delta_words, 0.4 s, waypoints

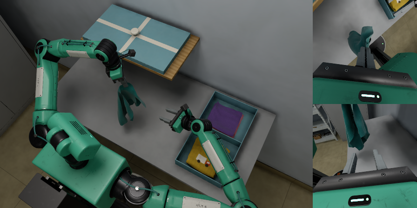R -49 1163 617, -75 39 53, 58 0 82, 43. L -223 1031 713, 22 97 -13, 14 -16 -98, 2. Base. Camera 1452, -7 86 50, 100 8 0

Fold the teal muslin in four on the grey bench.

R left 1 away 1 L left 2 down 1 close 2 B500500500
